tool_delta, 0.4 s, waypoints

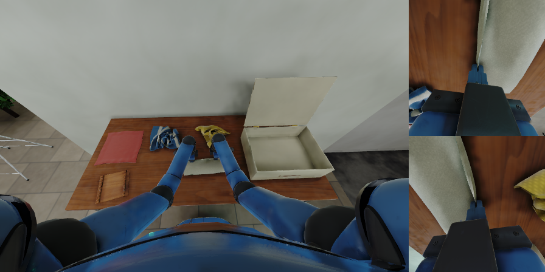R 80 856 444, 0 100 0, -5 0 100, 2. L -87 856 427, 0 100 0, 4 0 -100, 2. Base. Camera 874, 0 80 60, 100 0 0

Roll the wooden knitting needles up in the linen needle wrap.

R500503500500500500498 L500498500500500500498 B500500500
